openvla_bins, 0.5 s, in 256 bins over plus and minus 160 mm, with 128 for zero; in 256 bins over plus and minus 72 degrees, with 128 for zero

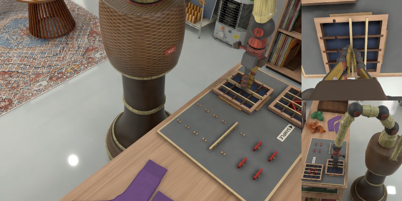R 402 -65 1165, 2 70 72, -72 51 -47, 5. Base. Camera 843, 0 -70 -71

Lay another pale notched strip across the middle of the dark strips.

128 130 131 128 127 128 0 128 128 128
